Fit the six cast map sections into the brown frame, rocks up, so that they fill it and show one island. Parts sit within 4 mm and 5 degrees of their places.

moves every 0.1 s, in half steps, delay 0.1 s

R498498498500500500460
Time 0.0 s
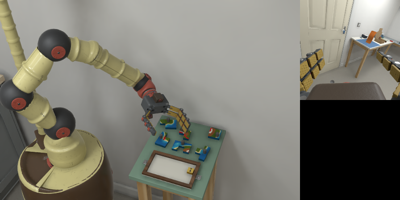C539 R509734495540513409414472458132e412656524

R503500505504498501460
R511506514510496506460
R520512524516492509500
R526516533521490512500
R532518542525488513460
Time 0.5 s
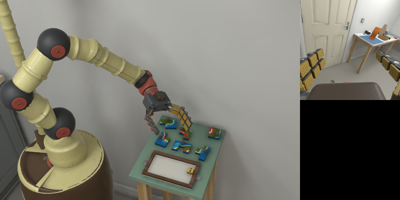C539 R513737500543524413417471451124e411655524

R537520545530488516460
R539524549533486517460
R539524549532486515460
R538524549530486516460
R538522549530484516460
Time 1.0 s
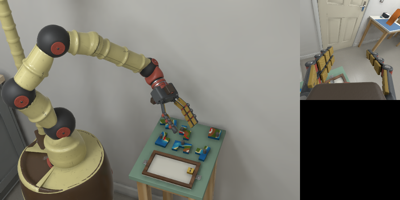C539 R523744513546552428428475436079e413652524

R538522551533484517460
R538522549533486517460
R538524549532486515500
R538524549532486515500
R538524549533486517500
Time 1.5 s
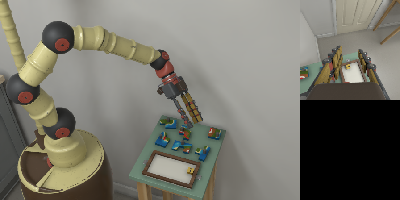C539 R533751527544575451440484422034e418649525

R538522549533486517500
R535522546530486516500
R529518541525486513500
R524514534521490510500
R518510525518492508500
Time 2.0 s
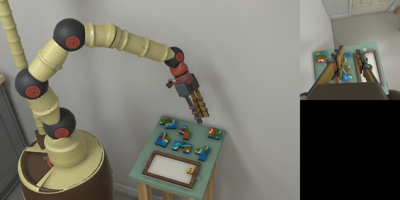C539 R542756539537589475451496413030e427648527

R509506514511496506500
hold
R498498500502498500500
hold
R498496498
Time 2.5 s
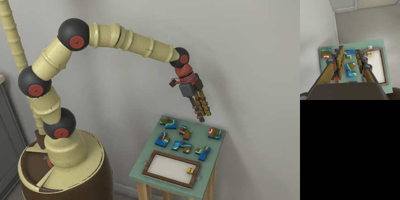C539 R544757542536591481453500412030e429648527

hold
hold
hold
R497494497
hold
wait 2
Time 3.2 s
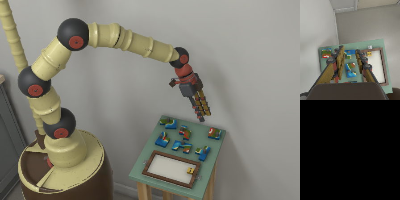C539 R544757541536591481453500412030e429648527

R498498498
R498502498
R498510498e507518503
R498524498e507532503
R498538498e507544503
R500546498e509548502
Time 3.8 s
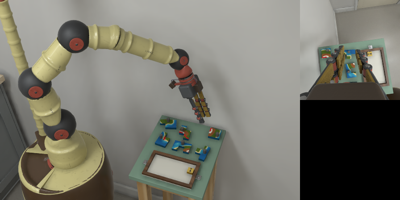C539 R544761541535592481453500412030e429653527

R498556498e511552504
R498550498e509550502
R498542498e505548503
R498540498e504548501
R498542498e507550503
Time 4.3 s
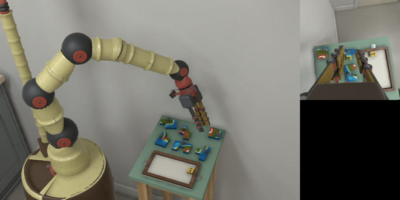C539 R544774541536591481453500412030e429666527

R498544498e507550503
R500546498e507550503
R498546498e507550503
R498544498e507548503
R498540498e504546501
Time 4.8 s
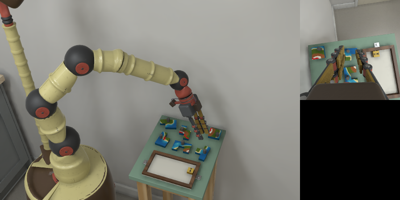C539 R544787541535592481453500412030e429678527

R498538498e504546501
R500532498e502544502
R500520498e502536502
R500506498
hold
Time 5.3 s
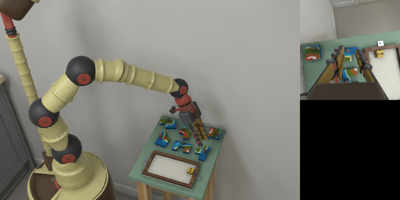C539 R544795541535592481453500412030e429686527

hold
hold
hold
R504512501
R509524502
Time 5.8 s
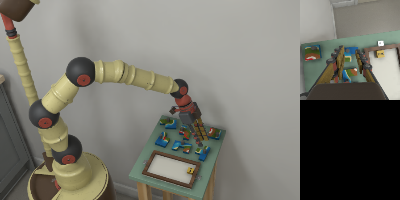C539 R544795541536591481453500412030e429687527

R513530503
R511524504502500500500
R506516501
R502506500
hold
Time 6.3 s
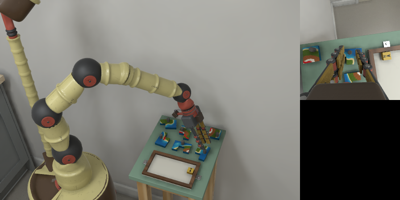C539 R547802542535592481453500412030e434689528

hold
hold
R502510498
R505524495500498500500
R505532495
R505530497
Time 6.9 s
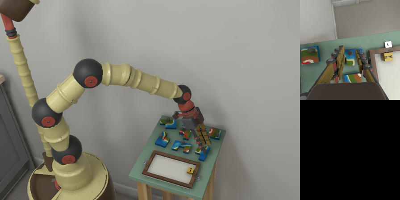C539 R548806542535592482453500411030e436691528

R502520498
R499510496
hold
R498498498
hold
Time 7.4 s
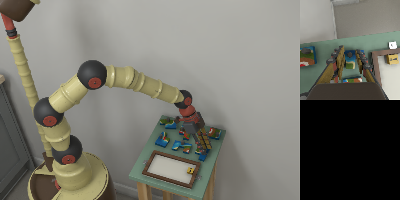C539 R548810541536592482454500411030e438692529

R498498500500500500470
hold
hold
hold
hold
hold
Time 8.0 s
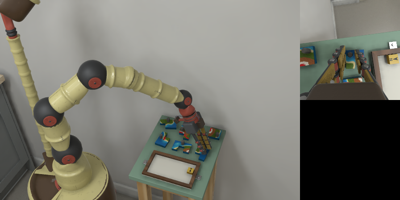C539 R548810542536592482454500411017e438692529

hold
hold
hold
hold
hold
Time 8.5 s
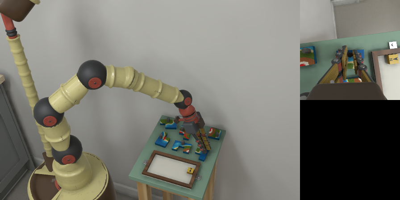C539 R548810542536592482454500411013e438692529

hold
R500492498
R500486498
R500478498
R498476498
R498482498
hold
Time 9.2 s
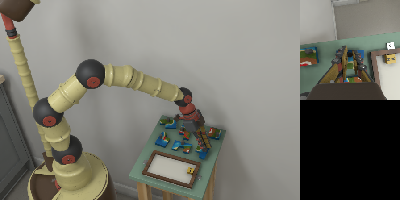C539 R548806542536592482454500411013e436691528

hold
hold
R498488498500492500500
R497478497500484498500
R492472493500474500500
R488474492500464500500
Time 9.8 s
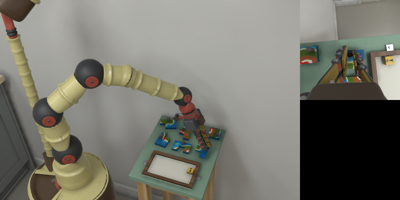C539 R548804541537591484461500408013e433689527

R488474490500460500500
R485478489500460500500
R482482485500462502500
R480484484500462502500
R478488484500460500500
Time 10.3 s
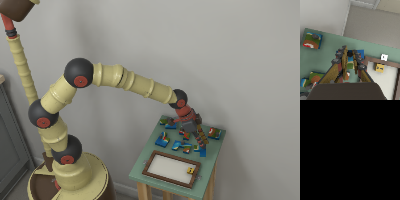C539 R545799539540591497491500400013e427685523

R476490485500460500500
R476492483500460500500
R478494482500460500500
R478496482500460500500
R476498483498460500500
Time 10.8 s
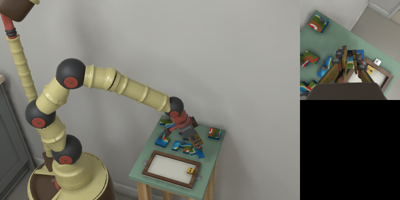C539 R539797535539591513530501405013e421683519

R476496483498460502500
R476496485500460502500
R478498484500460500500
R478502482500460500500
R476500483500460500500
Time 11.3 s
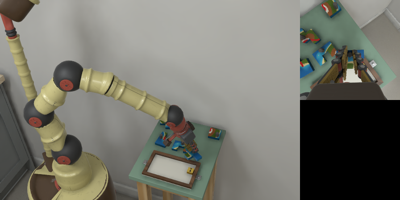C539 R534798531532591525561500421013e420684516

R476502483500460500500
R478504484498460500500
R479508486498460500500
R480510486500462500500
R483512487500464500500
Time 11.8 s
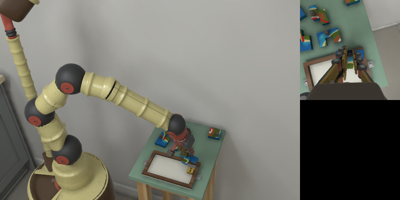C539 R528799527521592534585500448013e423686514

R486516491500474502500
R489518496500486502500
R493512497500494500500
R498504498
R498500498
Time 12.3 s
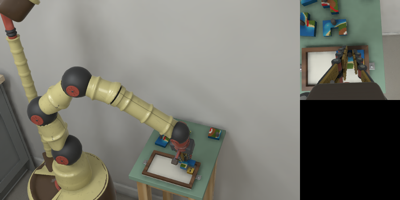C539 R526804525514591538593501463013e427687513

hold
hold
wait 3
R497496503
hold
hold
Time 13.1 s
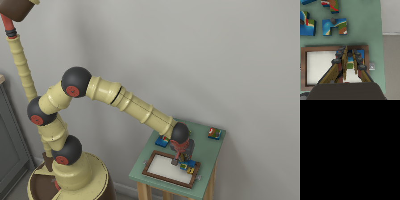C539 R526804525515592537593501463013e427687513

hold
R500496498
R502498498500500498500
R502498498
R500500500
R498502500
